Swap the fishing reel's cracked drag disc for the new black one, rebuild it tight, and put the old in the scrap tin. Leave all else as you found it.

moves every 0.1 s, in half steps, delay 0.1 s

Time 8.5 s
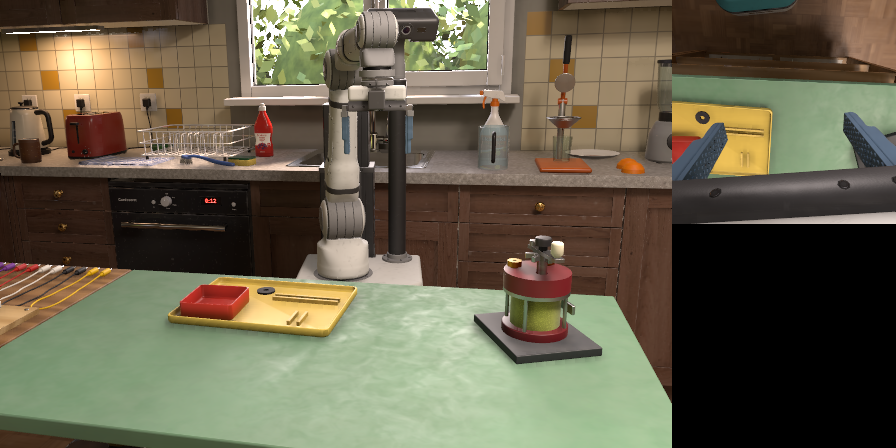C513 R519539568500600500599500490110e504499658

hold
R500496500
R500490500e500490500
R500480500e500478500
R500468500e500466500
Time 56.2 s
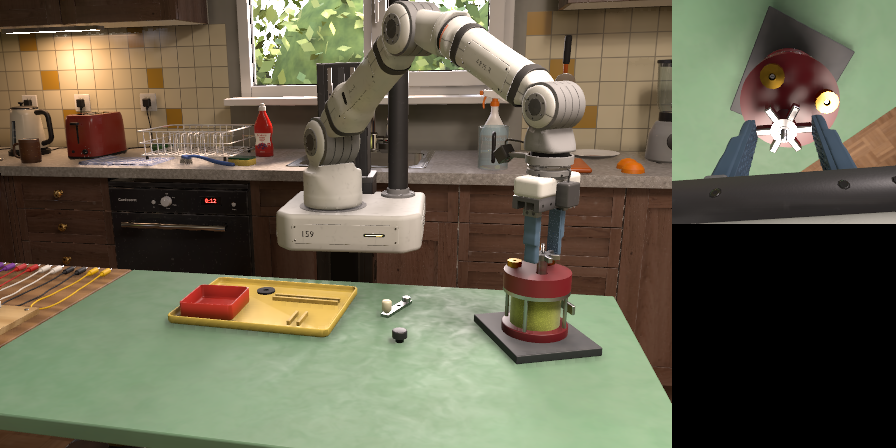C513 R579571488499600500561500579051e536481565

R500496500502374499500
R500496500502374499500
R500496500502374499500
R500496500502374499500
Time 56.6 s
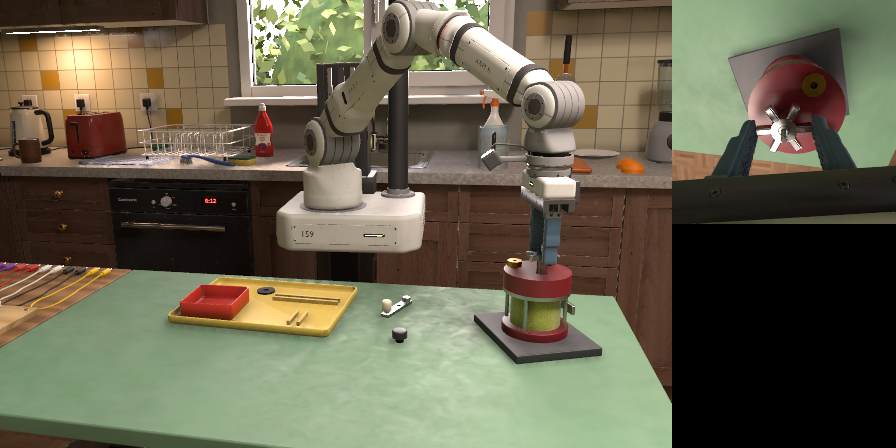C513 R579571488500600500478500598051e536480565

R500496500502374499500
R500496500502374499500
R500496500500374500500
R500496500500372500500
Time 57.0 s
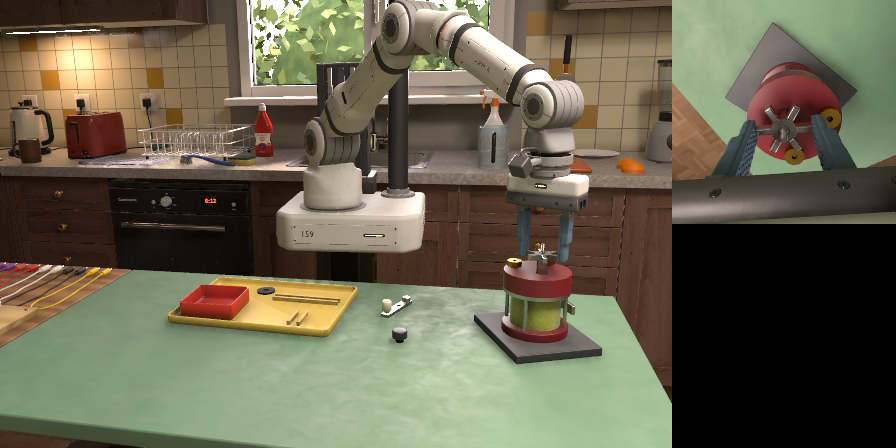C513 R579571488500600500411500545051e536480565

R500496500500372500500
R500496500500382500500
R500496500500424500500
R500496500500468500500
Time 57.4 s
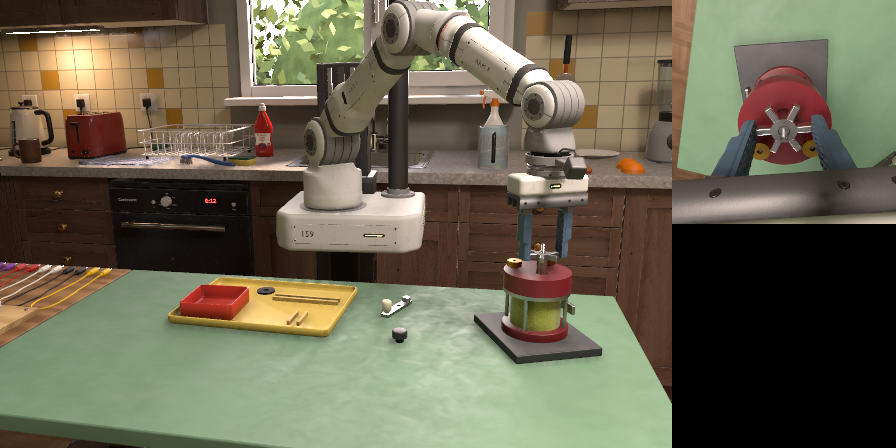C513 R579571488500600500404500471051e536481565

hold
hold
R500498500500500500510
R500498500500500500509
hold
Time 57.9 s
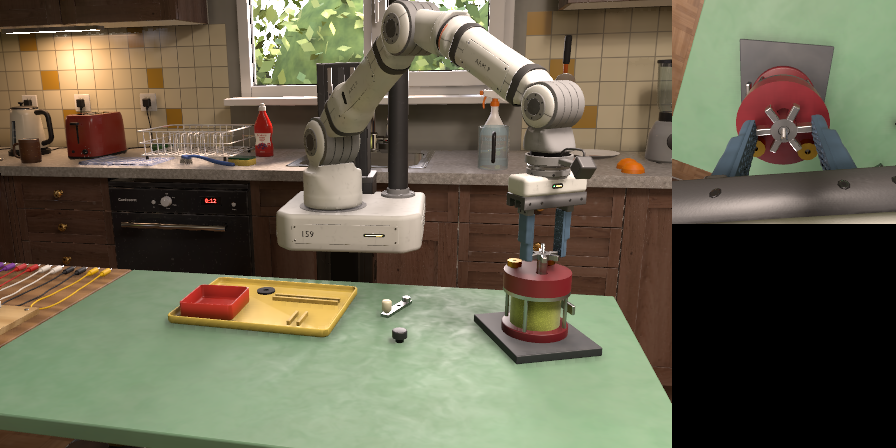C513 R579571488500600500405500468052e536481565

hold
R498500501500508500500
R498500501500550500500
R500500500500594500500
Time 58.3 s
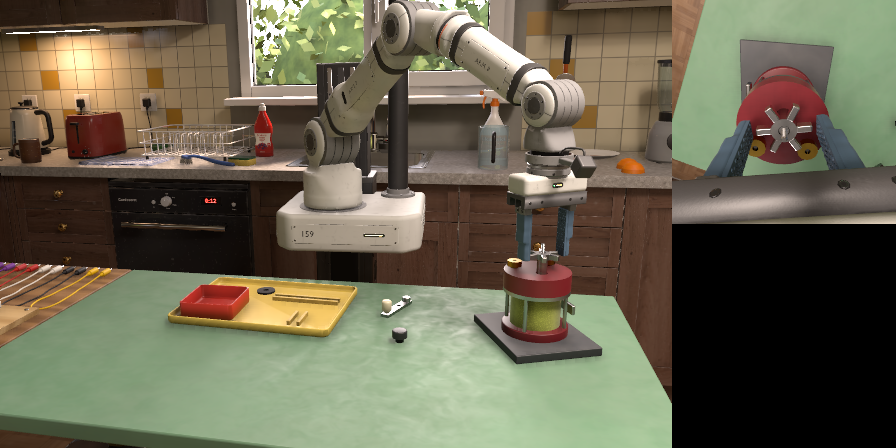C513 R579570488500600500404500472060e536480565

R500500500500618500500
R501500502500624500500
R501498502500624500500
R500498500500624500500
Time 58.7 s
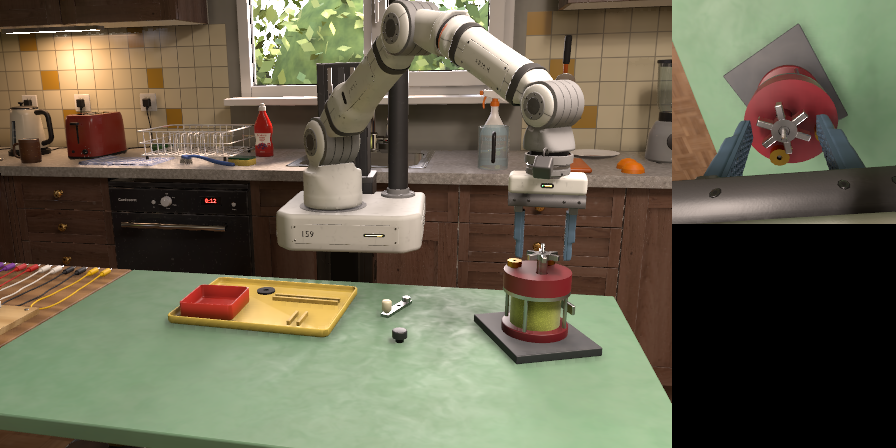C513 R579570488500600500414500551060e536480565

R500500500501624502500
R500500500501626502500
R500500500500624500500
R500500500498624501500
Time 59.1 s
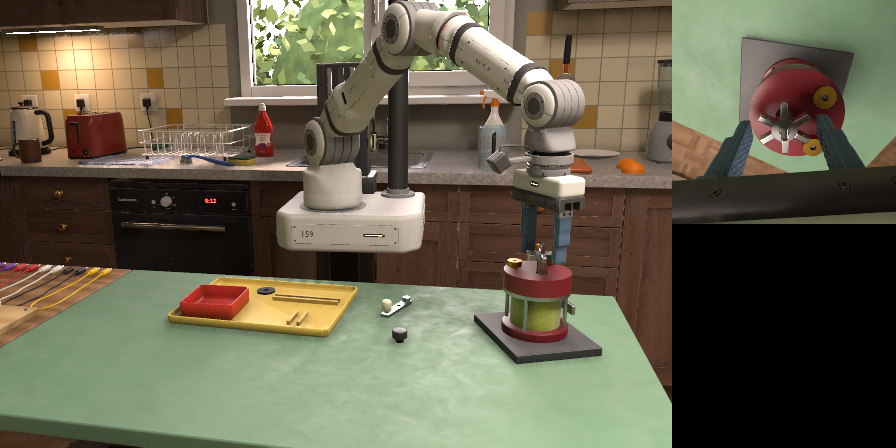C513 R579570488500600500484500599060e536481564

R498500501500624500500
R501500502500624500500
R500498500500624500500
R500498500500626500500
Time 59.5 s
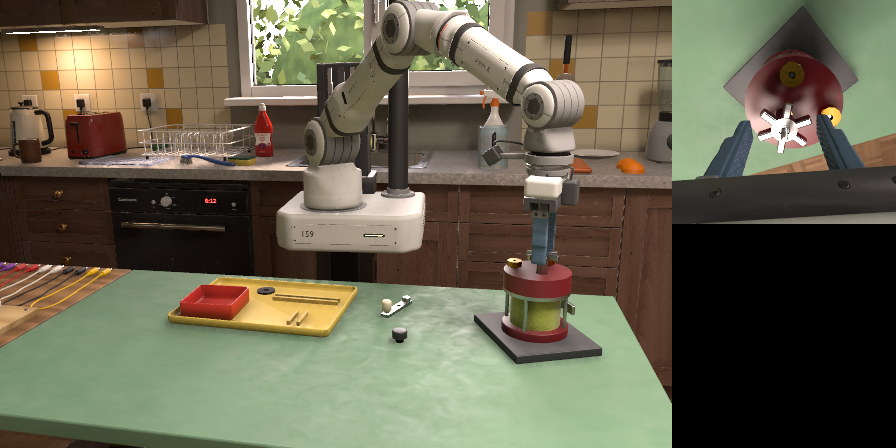C513 R579570488500600500565500576060e536481565

R500500500500626500500
R498500501500624500500
R498500501500624500500
R500498500500624500500
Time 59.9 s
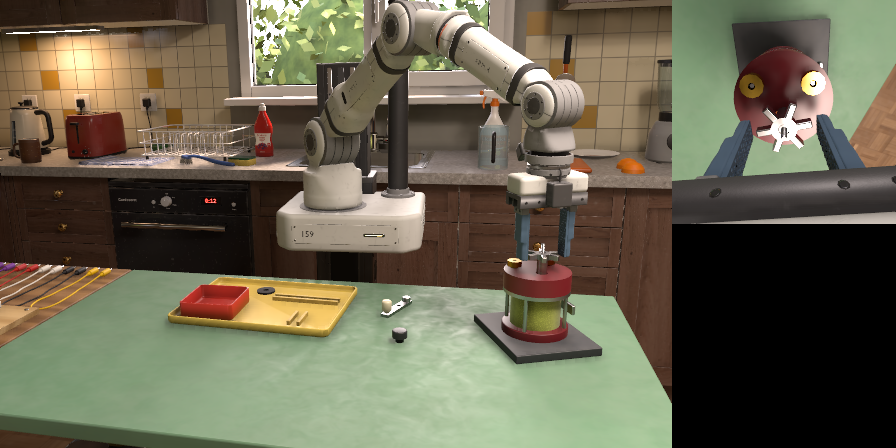C513 R579570488500600500600500499060e536480565

R500500500500624500500
R500500500500624500500
R500500500500624500500
R500498500500626500500
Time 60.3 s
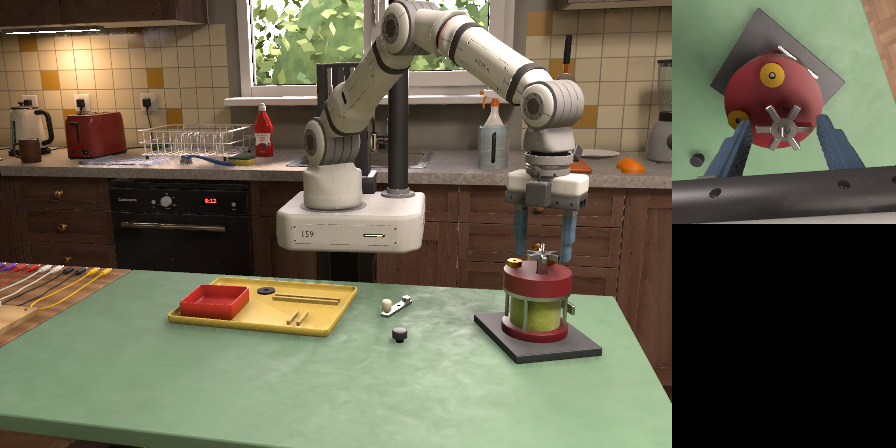C513 R579570488500600500572500430060e536480565

R500500500500626500500
R501500502500616500460
R501500502500576500460
R500498500500532500460
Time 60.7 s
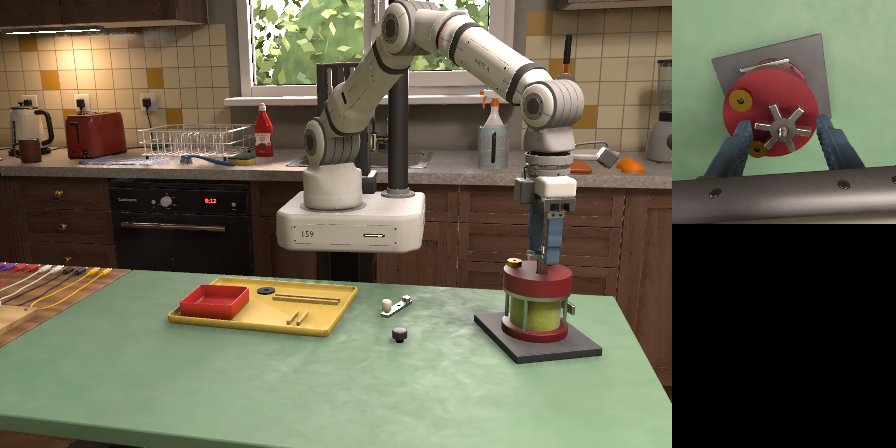C513 R579570488500600500486500401055e536481565

R500498500500506500460
R500498500500492500490
R500498500500450500490
R500498500500406500490
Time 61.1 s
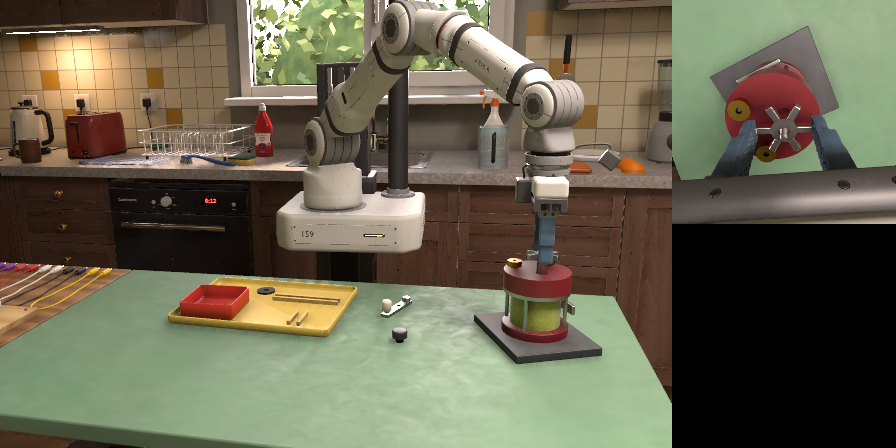C513 R579570488500600500485500401051e536481565

R500498500500380500500
R500498500500376500500
R500498500500376500500
R500498500500376500500
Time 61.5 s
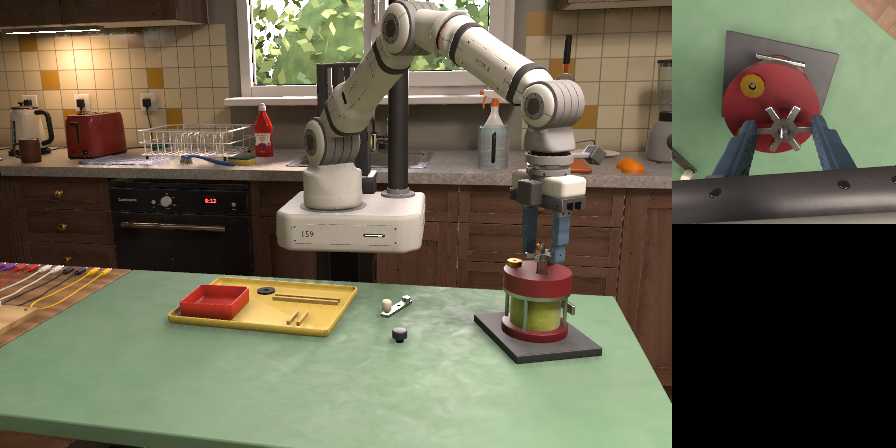C513 R579570488500600500562500421051e536481565

R500498500500374500500
R500498500500374500500
R500498500500376500500
R500498500500376500500
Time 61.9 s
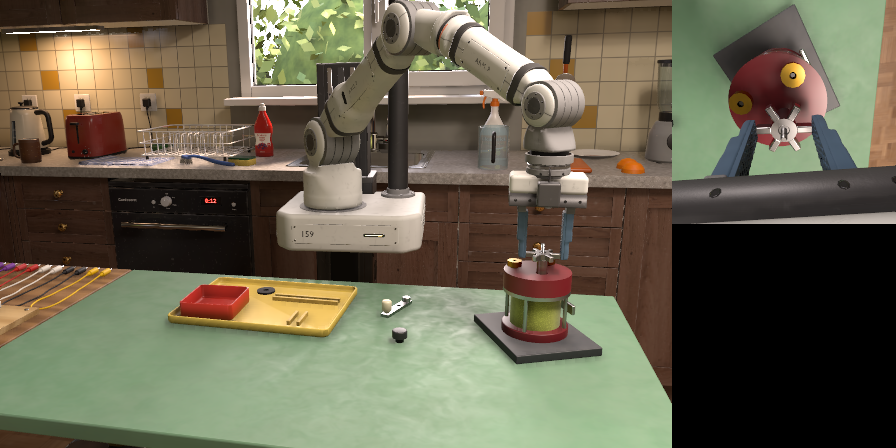C513 R579570488500600500600500497051e536480565

R500498500502376499500
R500498500502376499500
R500498500502376499500
R500498500502374499500
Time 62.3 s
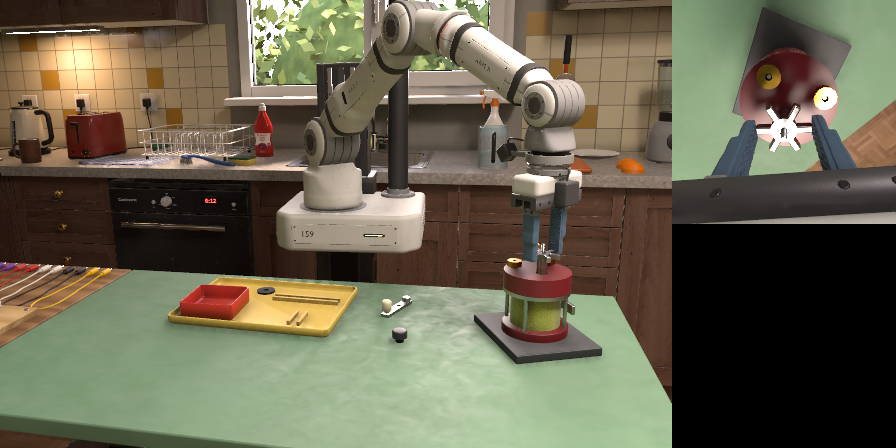C513 R579570488500600500567500574051e536480565

R500498500502374499500
R500498500502376499500
R500498500502376499500
R500498500502376499500
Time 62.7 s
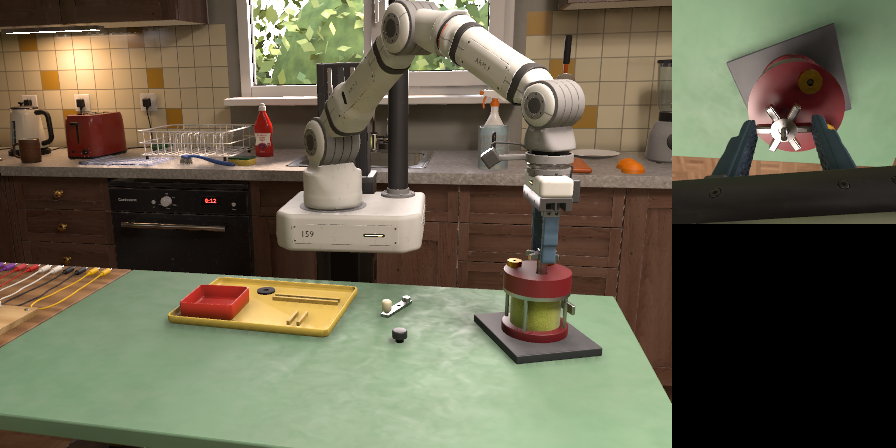C513 R579570488500600500497500600051e536480565

R500498500502376499500
R500498500500374500500
R500498500500374500500
R500498500500376500500
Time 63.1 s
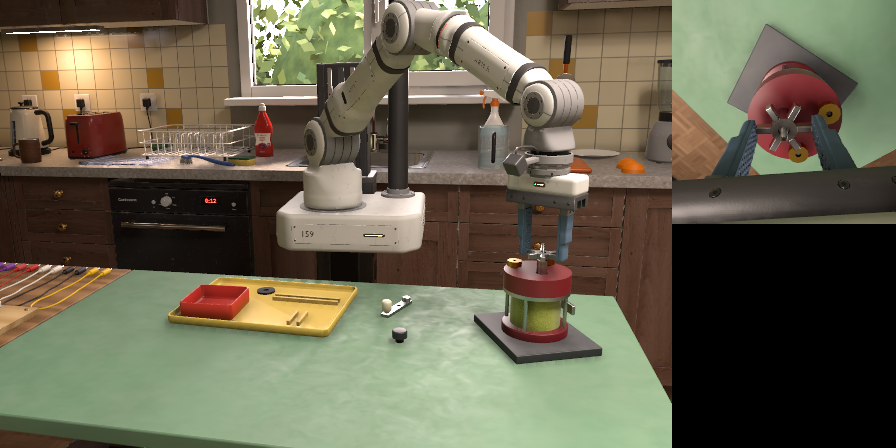C513 R579570488500600500415500553051e536480565

R500498500500376500500
R500498500500382500500
R500498500500424500500
R500498500500468500500
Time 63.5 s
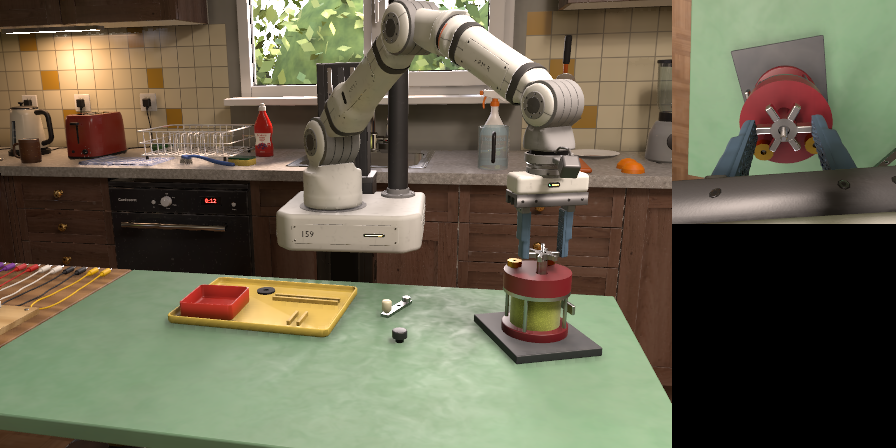C513 R579570488500600500402500481051e536480565

hold
hold
R500498500500500500510
R500498500500500500509
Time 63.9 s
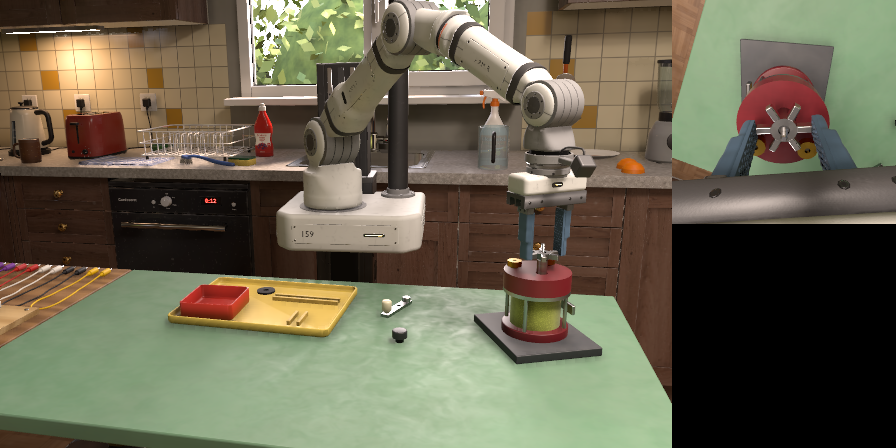C513 R579570488500600500405500468051e536480565

hold
hold
R500500500500508500500
R500500500500548500500
